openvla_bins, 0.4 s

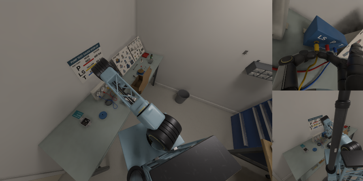R -276 -121 1264, -46 -28 84, 47 -88 -4, 2, tips 0 -15 157, 30 113 167, 0 9 160, -30 113 166. Base. Camera 988, 0 -60 -80

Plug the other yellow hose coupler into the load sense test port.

125 127 129 144 98 127 0 128 128 128 128 130 127 128 128 128 128 130 127 128 128 128
